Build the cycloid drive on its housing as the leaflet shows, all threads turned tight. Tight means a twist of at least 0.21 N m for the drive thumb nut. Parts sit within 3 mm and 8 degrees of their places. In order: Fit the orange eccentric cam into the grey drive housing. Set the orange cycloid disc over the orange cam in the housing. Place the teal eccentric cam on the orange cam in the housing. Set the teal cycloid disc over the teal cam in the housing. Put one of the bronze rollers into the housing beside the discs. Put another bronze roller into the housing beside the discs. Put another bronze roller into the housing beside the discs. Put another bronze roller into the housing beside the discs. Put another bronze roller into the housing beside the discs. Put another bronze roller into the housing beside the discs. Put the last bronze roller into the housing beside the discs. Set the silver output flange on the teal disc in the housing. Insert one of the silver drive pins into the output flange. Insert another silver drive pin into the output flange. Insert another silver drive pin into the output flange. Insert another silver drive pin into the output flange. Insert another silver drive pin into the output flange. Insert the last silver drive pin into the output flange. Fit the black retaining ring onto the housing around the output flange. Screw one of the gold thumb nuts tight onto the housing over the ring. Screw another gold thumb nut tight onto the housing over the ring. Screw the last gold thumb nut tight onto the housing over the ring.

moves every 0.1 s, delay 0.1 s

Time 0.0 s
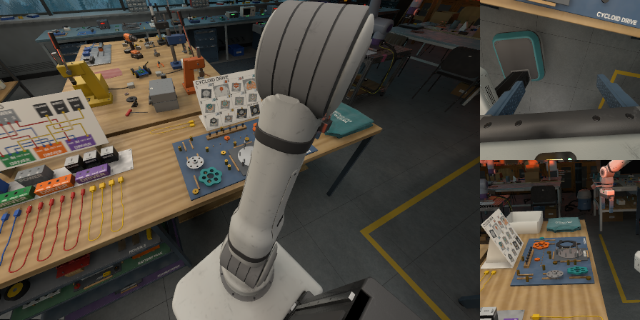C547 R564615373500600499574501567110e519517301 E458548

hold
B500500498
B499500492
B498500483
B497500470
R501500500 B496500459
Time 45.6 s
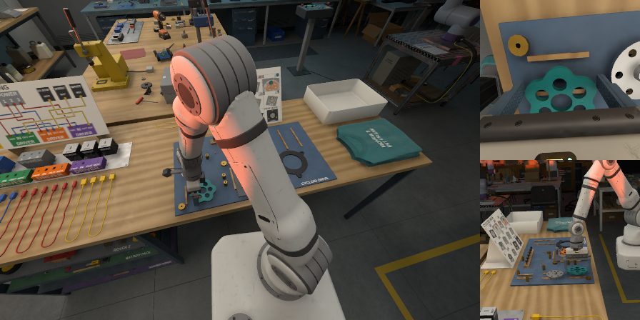C552 R452672339489599496474501596107e491532310 E494552

R500500500500500500490
R500500500500500500490
R500500500500500500490
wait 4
R501495500
R502489500
R509480503
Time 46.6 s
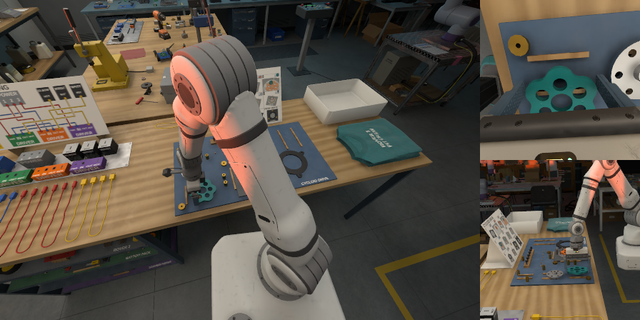C552 R453672339489599496474501596107e492532310 E494552

R518472507501500499500
R532470513501500498500
R544474517501500497500
R552483521500500496500
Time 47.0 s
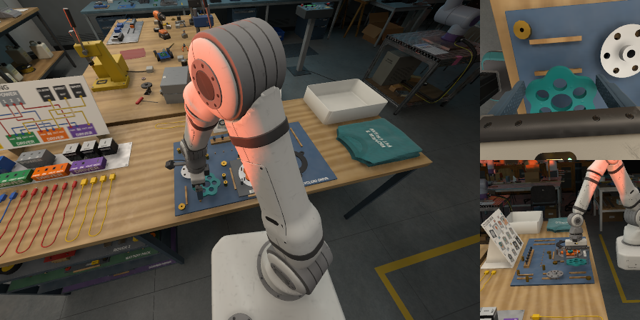C552 R460662342490599497473500596107e501526305 E494552

R556492523500500496500
R557498523501501496500
R556500523501501496500
R555500522501500496500
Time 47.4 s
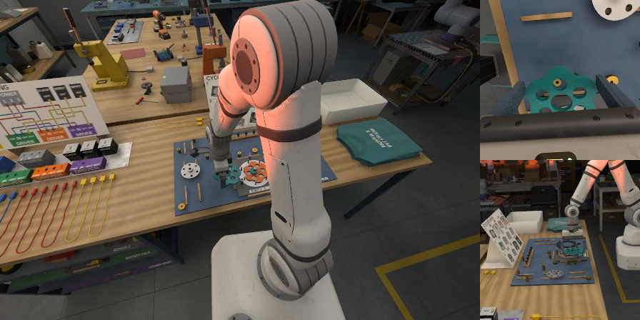C552 R483657351494600497474501597107e513522306 E494552

R553501522501500496500
R544504518501500496500
R531509513
R517515507
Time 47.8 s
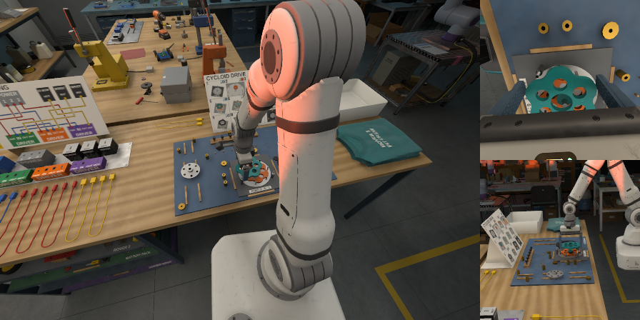C552 R504657360499600498474501597107e521522310 E494552

R507519503
R502516501
R500510500
R500505500
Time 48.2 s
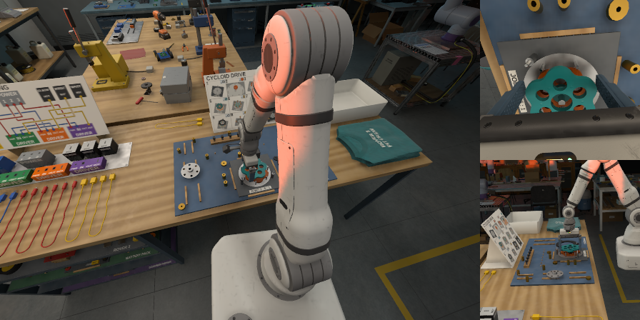C552 R509664362500600498474502597107e521525316 E494552

hold
hold
hold
R500501499
R500504499501500499500
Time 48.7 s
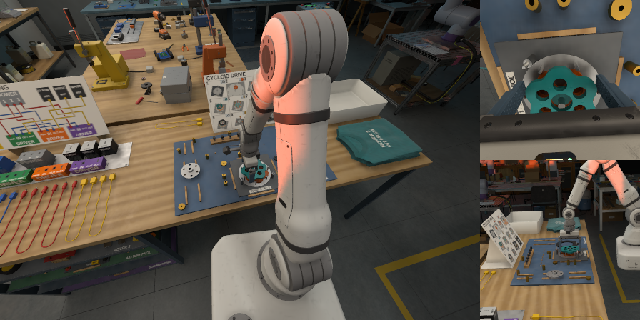C552 R509666362500600498474501597107e521526317 E494552

R500505500
R500504500
hold
hold
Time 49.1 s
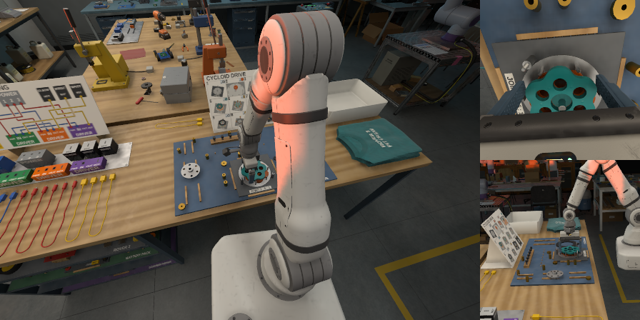C552 R509667362501600499474501597107e520527318 E494552

R500500500
R500498500
R500496500
R500495500
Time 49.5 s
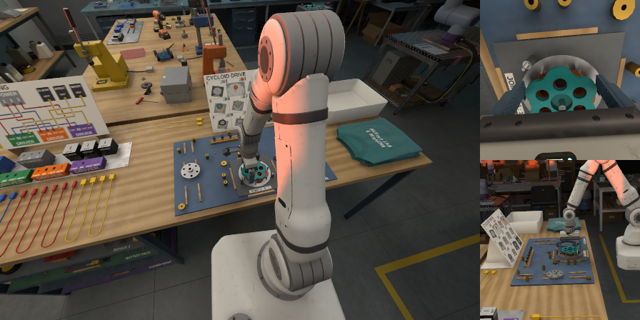C552 R509667362501600499474501597107e520527318 E494552

hold
hold
hold
R500501500
R500503500
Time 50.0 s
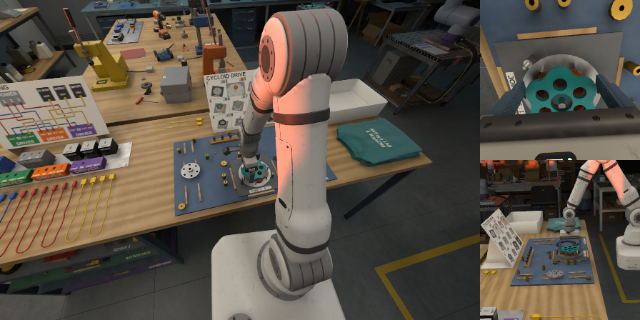C552 R509666362501600499474501597107e521526317 E494552

R500504500
R500504500
hold
hold
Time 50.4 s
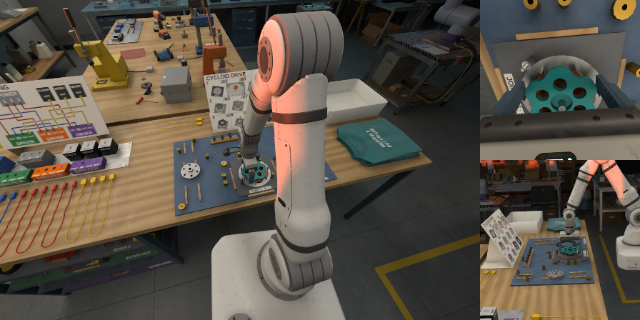C552 R509667362501600499474501597107e520527318 E494552

hold
R500501500
R500504500
R500505500
R500504500
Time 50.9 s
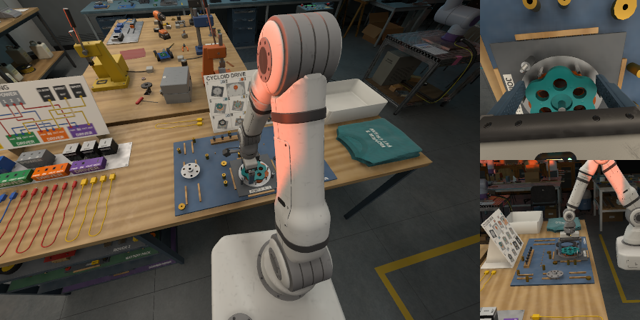C552 R508668362501600499474501597107e520527319 E494552

hold
hold
R500501500500500500510
hold
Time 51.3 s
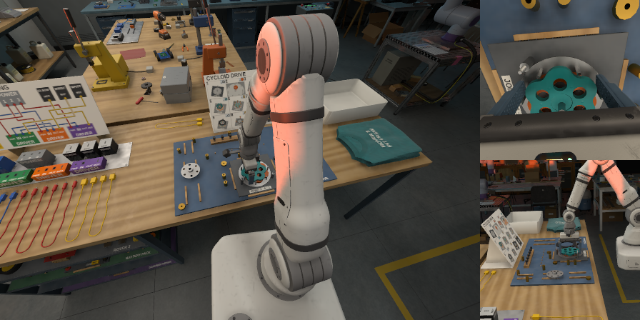C552 R508669362501600499474501597107e520528320 E494552

hold
hold
R499499499
R497498499
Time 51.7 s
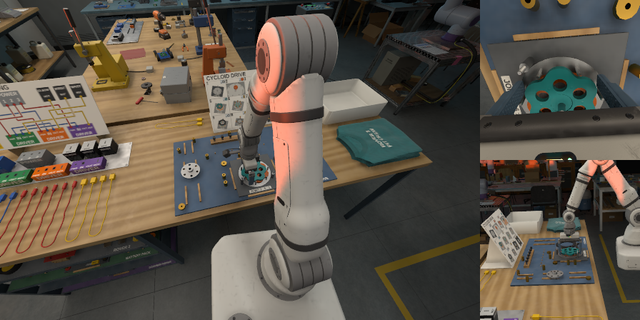C552 R508669362501600499474501597110e520528320 E494552

R496498499
R498498499
R500496500
R500494500
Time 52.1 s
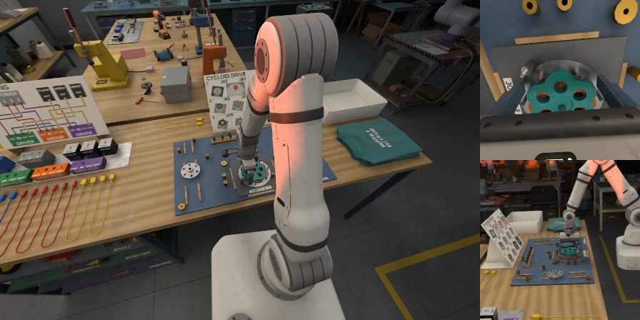C552 R507669362501600499474501597110e519528319 E494552

R500493500
R500494500
R500496500
hold
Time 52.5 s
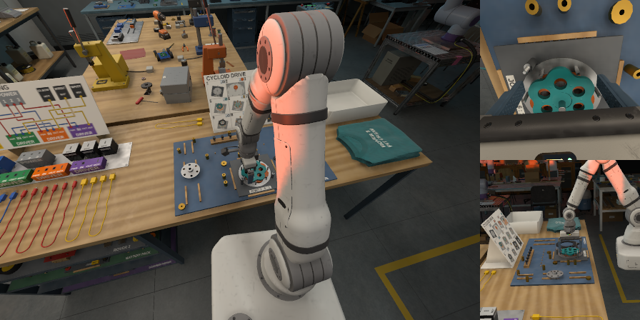C552 R507666362501600499474501597110e520526317 E494552

hold
hold
R500495500500500500460
R500490500500501500460
R500484503500503500460
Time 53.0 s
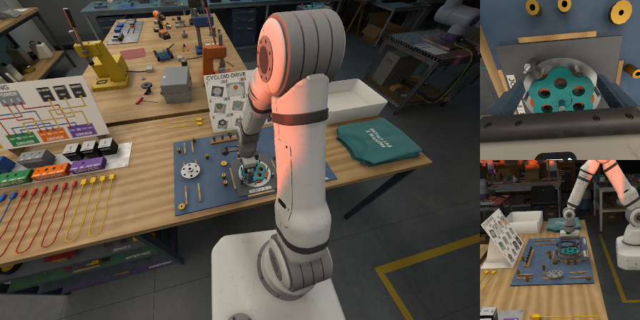C552 R507665362501600499474501597107e520526316 E494552

R498482508500508500460
R495485518500518500460
R492492528500529500460
R490499539500539500460
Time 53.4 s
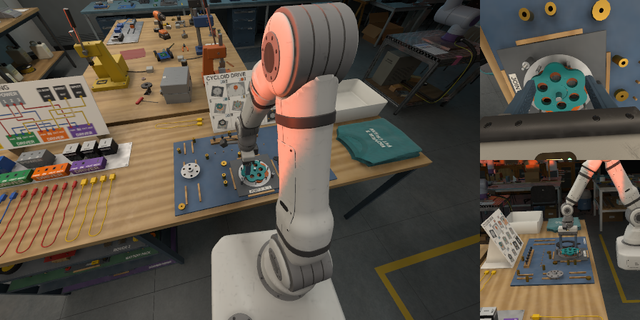C552 R506659366501600499488501599071e521524314 E494552

R489505544500545500462
R489511543500544501500
R490515539500540501500
R493514528500529500500
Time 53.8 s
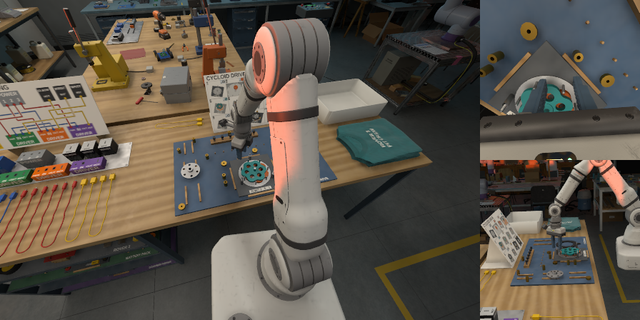C552 R502660383501600499547501588035e518531324 E494552

R495510516501517500500
R497505506501508500500
hold
hold
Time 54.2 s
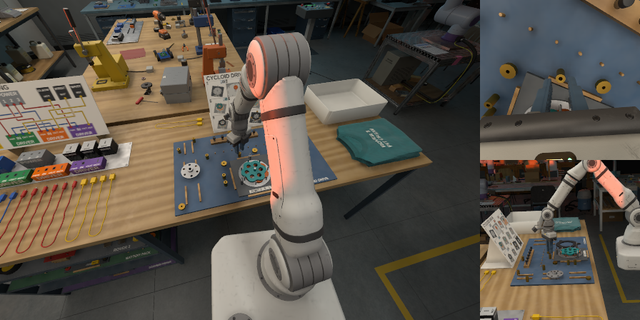C552 R499665391500600499571500570024e516537332 E494552

hold
R501505500
R501511500
R501513500
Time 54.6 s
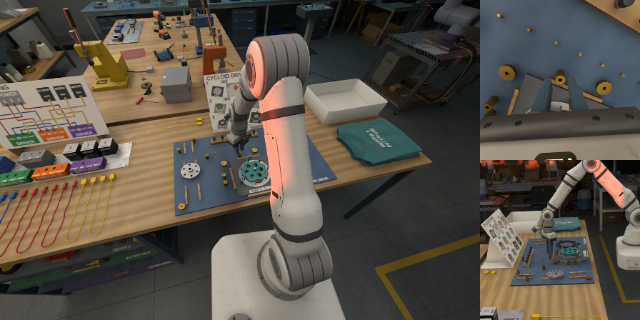C552 R499667392500600499571500570024e516537332 E494552

R500510500
R500505500
R500502500
hold
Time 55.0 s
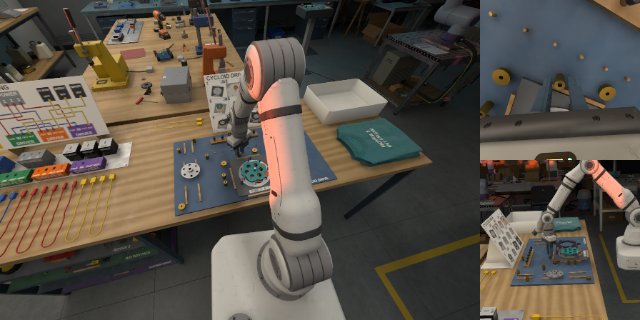C552 R499670391500600499571500570024e516539334 E494552

hold
R500499500500500500476
hold
hold
hold
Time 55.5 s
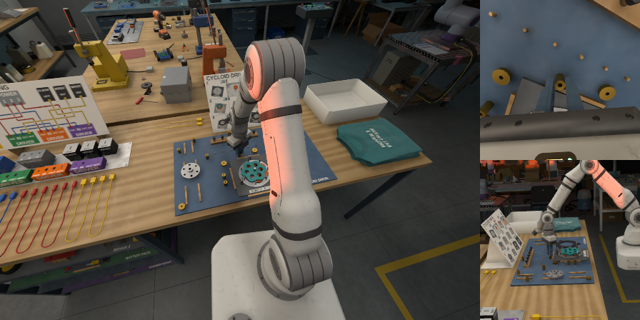C552 R500670392500600499571500570015e516539334 E494552

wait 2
R500496499
R500490499
R501479499
R503470498
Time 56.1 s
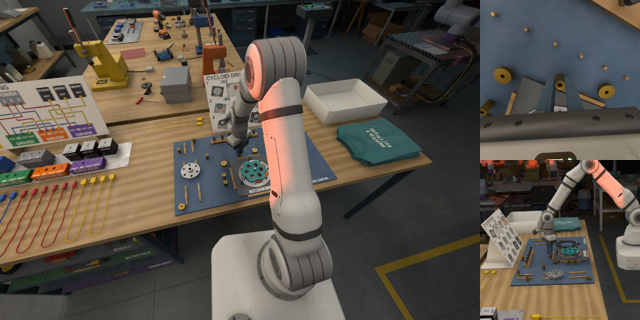C552 R500668391500600499571500570015e516538333 E494552

R511466492
R521469485
R533478476
R543489469
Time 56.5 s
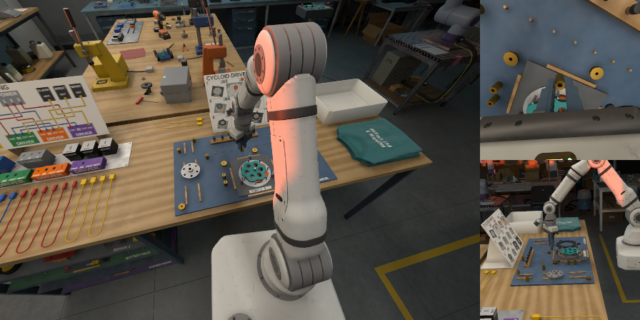C552 R504655388500600500571500570015e520531324 E494552

R547498466500501500500
R547503467
R541509471
R532513478499501499500
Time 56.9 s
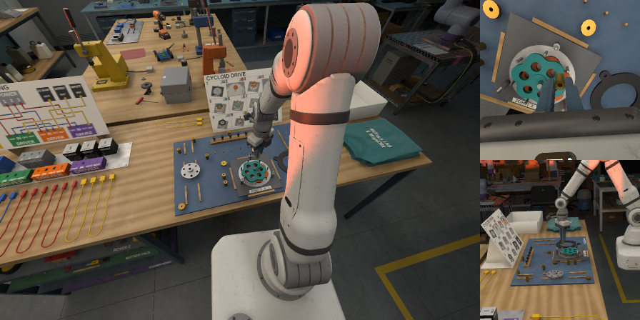C552 R523653375499600500572501569015e529524314 E494552

R519513487
R509510494
R503505498
hold
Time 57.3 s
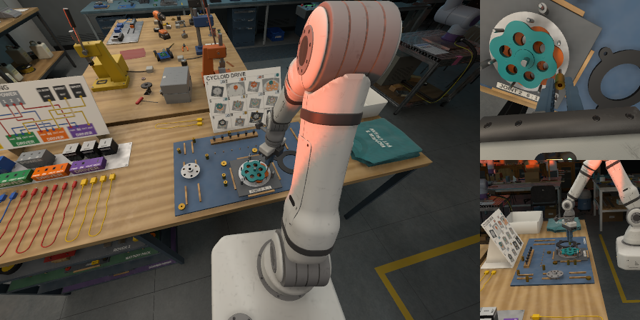C552 R532658368500600499573501569015e533523314 E494552

R500500500
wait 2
R499501500
R499503500
R500504500
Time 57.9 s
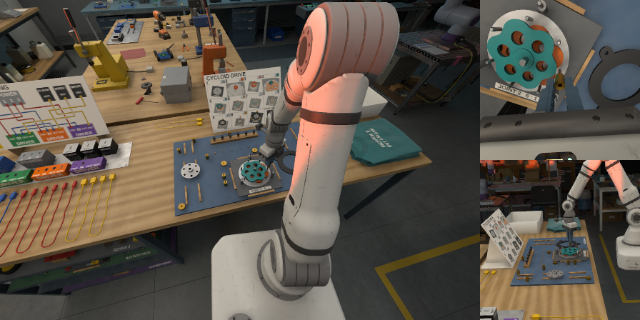C552 R532659368500600499573501569015e533524315 E494552

R500503500
R500503500
hold
hold
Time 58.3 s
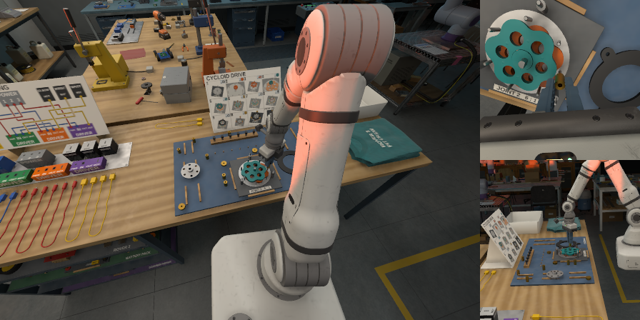C552 R532661368500600499573501569015e533524316 E494552

R500500500
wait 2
R501504500
R501508500
R501511500
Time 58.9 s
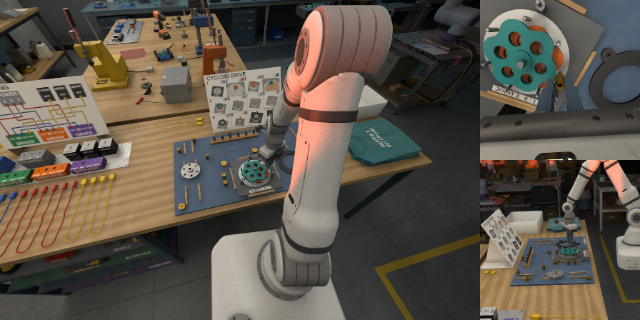C552 R533662368500600499573501569015e533525317 E494552

R501511500
R501509500
R501507500
hold
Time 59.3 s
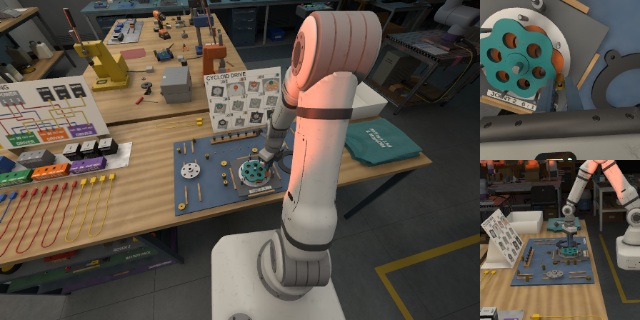C552 R533666368500600499573501569015e533527320 E494552

R501501500
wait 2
R501501500500500500510
R501501500500500500509
hold
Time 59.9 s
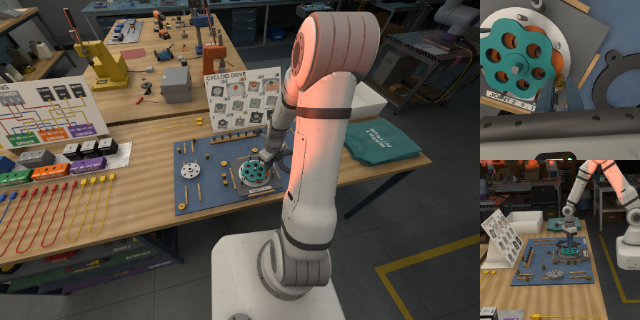C552 R533667368500600499573501569021e533527321 E494552

R500500500
hold
hold
R500496500
R499491500
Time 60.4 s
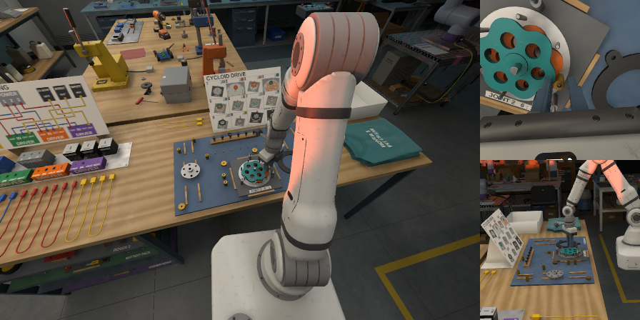C552 R533667368500600499573501569024e533527321 E494552

R496487499
R490485498
R477489496
R463494494500501500500
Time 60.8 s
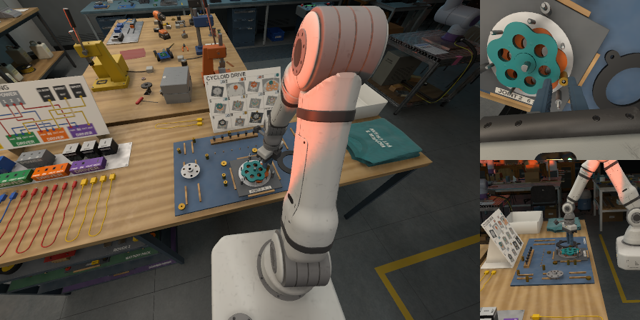C552 R529661368500600499573501569024e532525317 E494552

R451499491500502500500
R444500489500503500500
R441500489500503500500
R441501489500502501500
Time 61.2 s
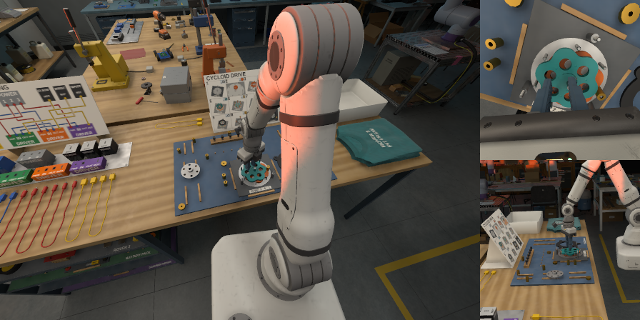C552 R508661364501600499575500566024e523524314 E494552

R444505490500502501500
R449509491500502501500
R462510493
R476509496500501501500
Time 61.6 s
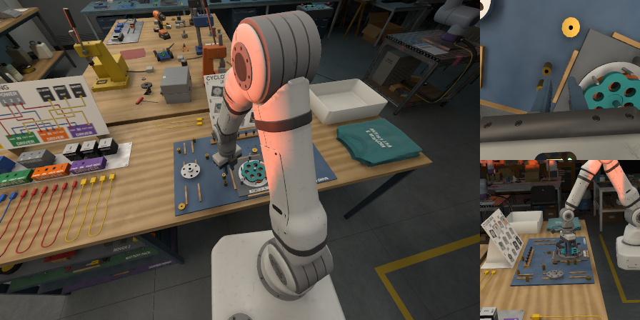C552 R486663360501600500576499564024e511526314 E494552

R490505498
hold
R500500500
hold
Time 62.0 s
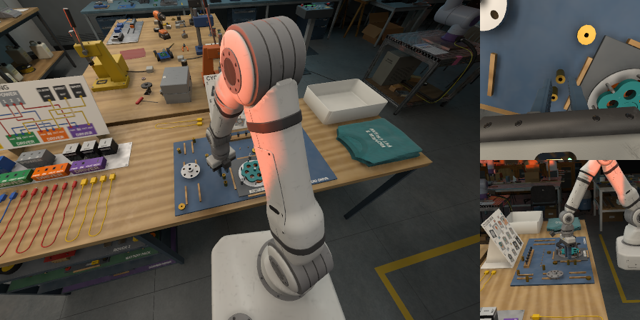C552 R482665359500600500577500564024e507528315 E494552

R500501500
R500505500
R500510500
R500512500
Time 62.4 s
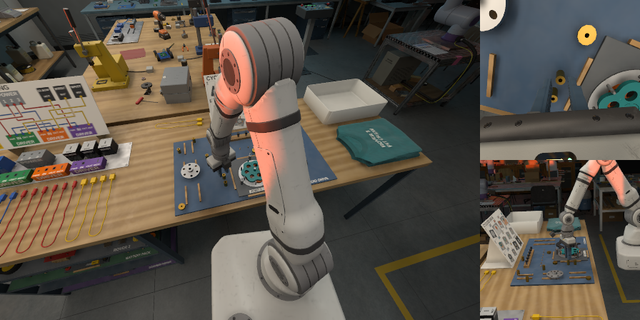C552 R482666359500600500577500564024e507528316 E494552

R500511500
hold
hold
hold
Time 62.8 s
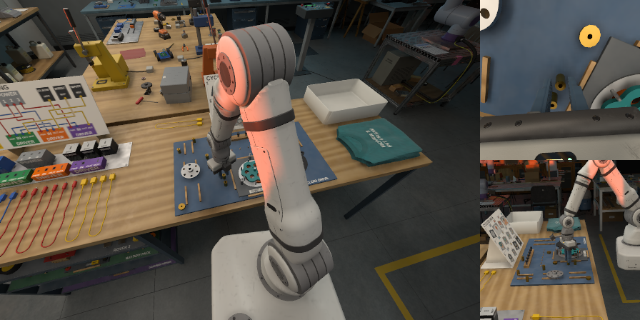C552 R482670359500600500577500564024e506531318 E494552

R500500500
R500500500500500500476
hold
hold
hold
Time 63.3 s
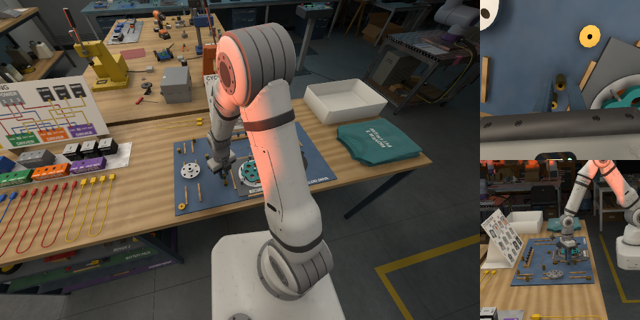C552 R482670359500600500577500564016e505530318 E494552

hold
hold
R502496501
R505491502
R514483505
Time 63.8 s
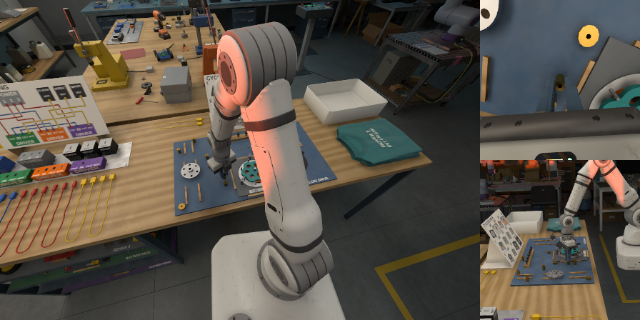C552 R483669359500600500577500564014e506530318 E494552

R524476510
R534475515
R538479517
R532488514500499499500
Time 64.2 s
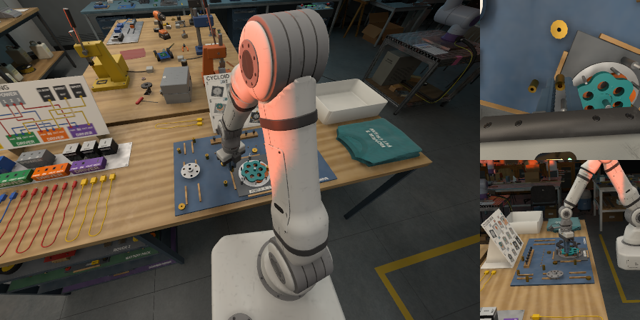C552 R493660364499600500577501564014e514526314 E494552

R523496510
R512502505
R504504502
hold
